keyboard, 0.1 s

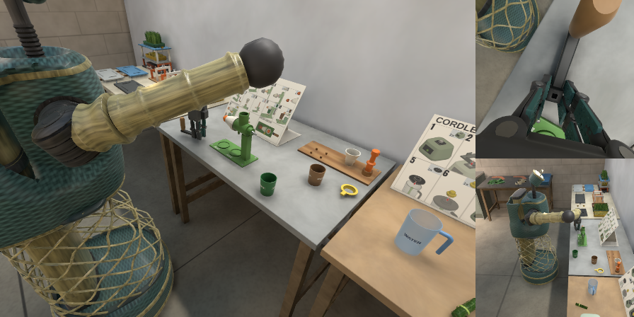R -170 549 1004, -2 100 2, 48 0 88, 23. Base. Camera 586, 2 56 83, 100 -3 0

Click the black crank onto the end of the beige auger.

> d4 r19 i1 e2 j2 x23
